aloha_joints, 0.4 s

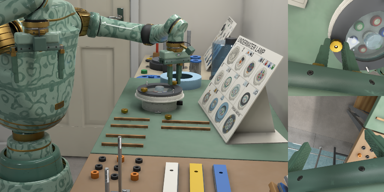R joints 125 83 -84 127 -127 144 -147, 358 -372 1037, -1 0 -100, 67 75 -1, 110. L joints 86 39 -65 96 127 -133 -121, 544 212 909, 0 0 -100, -67 -74 0, 24. Torso joints 232. Base. Camera 1089 -1316 1319, -39 88 -28, 91 40 0
[1.509, 0.681, -1.143, 1.671, 2.224, -2.317, -2.109, 0.22, 2.178, 1.453, -1.467, 2.217, -2.213, 2.508, -2.574, 1.00, 0.232, 0.000, 0.000, 0.000]

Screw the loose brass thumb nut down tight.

[1.442, 0.656, -1.044, 1.669, 2.244, -2.432, -2.597, 0.35, 2.178, 1.455, -1.467, 2.216, -2.214, 2.507, -2.576, 1.00, 0.232, 0.000, 0.000, 0.001]
